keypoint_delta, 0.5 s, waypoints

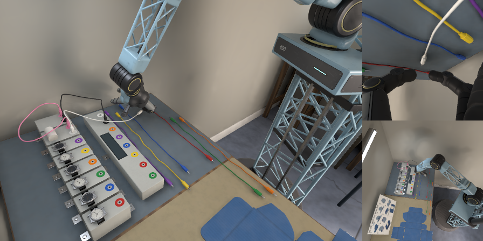R -136 568 814, 7 82 57, -93 -16 33, 24, tips 0 -25 158, 30 124 158, 0 23 161, -30 125 157. Base. Camera 612, 6 61 79, 100 -9 0

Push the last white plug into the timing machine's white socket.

R493514501501497506500497504t500500500i500501499m500500500r500501499 B500500500
